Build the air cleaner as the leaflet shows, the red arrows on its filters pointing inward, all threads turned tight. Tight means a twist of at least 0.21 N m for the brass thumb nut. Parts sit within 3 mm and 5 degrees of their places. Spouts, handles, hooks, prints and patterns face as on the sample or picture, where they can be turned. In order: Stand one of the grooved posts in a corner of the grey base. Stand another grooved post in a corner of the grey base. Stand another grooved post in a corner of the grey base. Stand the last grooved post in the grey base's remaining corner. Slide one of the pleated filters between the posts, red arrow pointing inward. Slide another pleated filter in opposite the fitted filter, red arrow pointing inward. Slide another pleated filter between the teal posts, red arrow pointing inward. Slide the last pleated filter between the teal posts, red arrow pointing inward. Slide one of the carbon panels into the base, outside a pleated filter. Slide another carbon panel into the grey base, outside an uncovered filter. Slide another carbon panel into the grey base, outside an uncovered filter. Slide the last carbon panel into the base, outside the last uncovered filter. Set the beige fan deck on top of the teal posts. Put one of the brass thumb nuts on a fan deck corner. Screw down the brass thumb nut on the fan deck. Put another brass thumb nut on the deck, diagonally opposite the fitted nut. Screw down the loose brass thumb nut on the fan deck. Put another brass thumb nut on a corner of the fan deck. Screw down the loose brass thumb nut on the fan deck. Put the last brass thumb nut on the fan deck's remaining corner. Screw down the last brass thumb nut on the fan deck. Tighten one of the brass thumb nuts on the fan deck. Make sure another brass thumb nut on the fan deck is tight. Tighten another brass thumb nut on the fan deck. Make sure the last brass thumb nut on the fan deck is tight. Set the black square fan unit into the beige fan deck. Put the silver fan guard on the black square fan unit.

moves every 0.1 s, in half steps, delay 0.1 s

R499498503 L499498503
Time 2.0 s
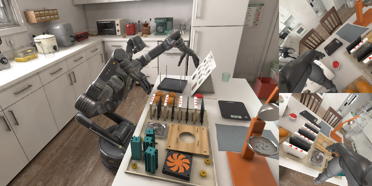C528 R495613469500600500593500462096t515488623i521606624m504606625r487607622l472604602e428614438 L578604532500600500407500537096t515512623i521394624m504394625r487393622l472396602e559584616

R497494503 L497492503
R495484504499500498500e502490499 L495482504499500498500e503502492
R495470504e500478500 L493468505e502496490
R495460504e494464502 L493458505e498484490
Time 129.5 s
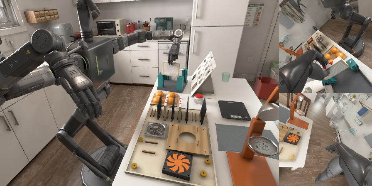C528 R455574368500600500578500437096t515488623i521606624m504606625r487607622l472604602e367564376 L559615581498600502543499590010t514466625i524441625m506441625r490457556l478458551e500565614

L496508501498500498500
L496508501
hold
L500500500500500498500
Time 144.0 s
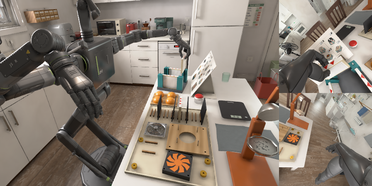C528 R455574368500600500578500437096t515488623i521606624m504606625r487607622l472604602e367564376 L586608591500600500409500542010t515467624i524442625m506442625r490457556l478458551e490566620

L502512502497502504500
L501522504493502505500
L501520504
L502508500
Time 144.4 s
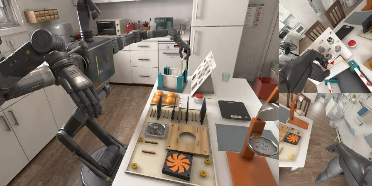C528 R455574368500600500578500437096t515488623i521606624m504606625r487607622l472604602e367564376 L586611592498600497410499543010t515467624i524442625m506442625r490457556l478458551e491566620

hold
hold
hold
L500500498
L500502498500502502500
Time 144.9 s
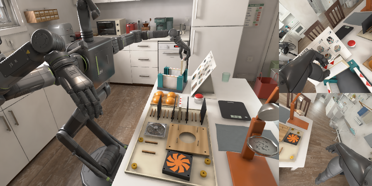C528 R455574368500600500578500437096t515488623i521606624m504606625r487607622l472604602e367564376 L586611592498600497410499543010t515467624i524442625m506442625r490457556l478458551e491566620

L502506498
L502510498
L502512498
L500510500
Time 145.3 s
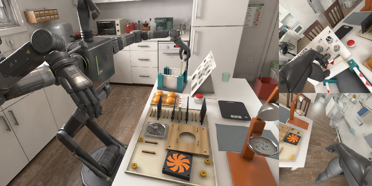C528 R455574368500600500578500437096t515488623i521606624m504606625r487607622l472604602e367564376 L586613592497600497410499544010t515467624i524442625m506442625r490457556l478458551e491567619

L503506505
L505502507
L504504503502500500500
L501508496502500498500
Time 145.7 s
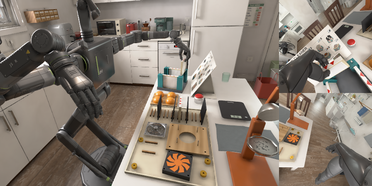C528 R455574368500600500578500437096t515488623i521606624m504606625r487607622l472604602e367564376 L587614593497600497410498544010t515467624i524442625m506442625r490457556l478458551e492567619

L499510494502500498500
L499510494502500498500
L499508496
L499504496502500500500
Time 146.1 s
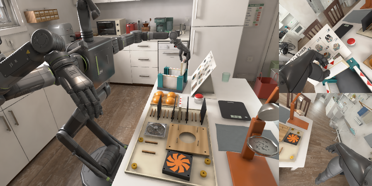C528 R455574368500600500578500437096t515488623i521606624m504606625r487607622l472604602e367564376 L587617592498600499410499544010t515467624i524442625m506442625r490457556l478458551e491567620

L500500498
hold
hold
L501510496502500498500
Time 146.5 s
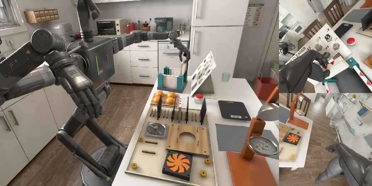C528 R455574368500600500578500437096t515488623i521606624m504606625r487607622l472604602e367564376 L586617592498600499410498544010t515467624i524442625m506442625r490457556l478458551e491567620

L501522492505500497500
L501538494
L500548498
L500560498
